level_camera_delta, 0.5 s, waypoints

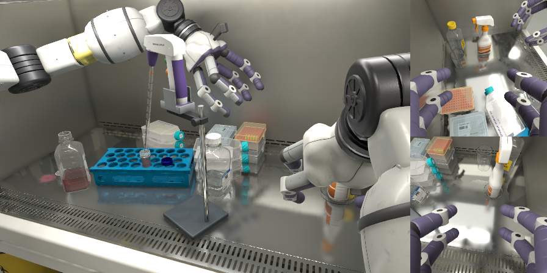R 243 350 507, 13 76 63, 98 0 -20, 95, tips 30 -60 235, 29 61 234, -29 61 235, -29 -61 234. L 100 257 859, 61 70 -36, -53 2 -85, 127, tips 29 76 235, 29 -76 235, -29 -76 235, -29 76 235. Camera 501, -2 41 91, 100 5 0

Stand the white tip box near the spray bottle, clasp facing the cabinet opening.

R500499500500500500499t500500500i500499500m500500500r500500500 L466524540503488511501t500501500i500499500m500499500r500501500
